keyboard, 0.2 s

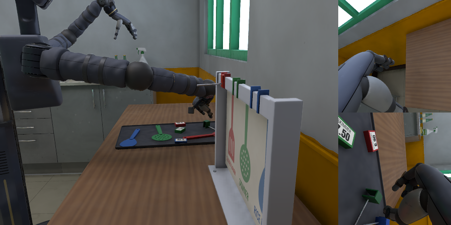R 165 307 1188, 46 76 45, -58 -12 80, 20, tips 15 23 124, 15 71 126, 6 43 74, -10 40 66, -21 39 60. L -247 -61 1568, 0 100 0, -90 0 -44, 96, tips 15 12 123, 21 -106 124, 4 -106 125, -13 -107 122, -28 -104 102. Base. Camera 377, -1 24 97, 100 3 0

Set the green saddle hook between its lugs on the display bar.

R> a1 f17 x1
